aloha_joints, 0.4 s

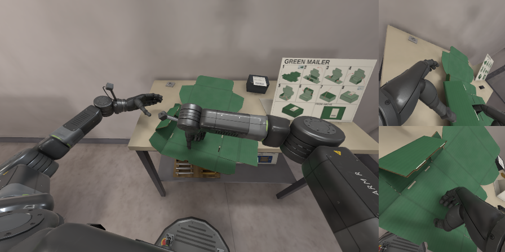R joints 83 3 -91 93 55 -92 95, 430 94 903, -20 1 -98, 98 -9 -20, 43, tips 15 18 124, 21 76 125, 4 76 126, -12 76 121, -27 78 109. L joints 39 58 -35 77 134 -47 7, 551 296 982, 0 -96 -28, -100 -2 6, 96, tips 15 27 115, 21 -119 115, 4 -121 117, -12 -121 113, -28 -117 92. Torso joints 295. Base. Head 13 45. Camera 89 21 1385, 66 16 -73, 23 -97 -1
[0.673, 1.018, -0.606, 1.346, 2.336, -0.826, 0.123, 1.00, 0.015, 0.027, 0.115, 0.021, -0.119, 0.115, 0.004, -0.121, 0.117, -0.012, -0.121, 0.113, -0.028, -0.117, 0.092, 1.449, 0.050, -1.580, 1.618, 0.964, -1.600, 1.651, 0.45, 0.015, 0.018, 0.124, 0.021, 0.076, 0.125, 0.004, 0.076, 0.126, -0.012, 0.076, 0.121, -0.027, 0.078, 0.109, 0.295, 0.000, 0.000, 0.000, 0.229, 0.782]

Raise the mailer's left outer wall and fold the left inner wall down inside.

[0.558, 1.076, -0.549, 1.465, 2.348, -0.681, 0.086, 1.00, 0.015, 0.027, 0.115, 0.022, -0.119, 0.116, 0.004, -0.121, 0.117, -0.012, -0.120, 0.113, -0.028, -0.117, 0.092, 1.444, 0.048, -1.583, 1.610, 0.967, -1.597, 1.647, 0.49, 0.015, 0.018, 0.124, 0.022, 0.085, 0.126, 0.004, 0.075, 0.125, -0.012, 0.076, 0.121, -0.027, 0.078, 0.109, 0.294, 0.000, 0.000, 0.000, 0.228, 0.782]
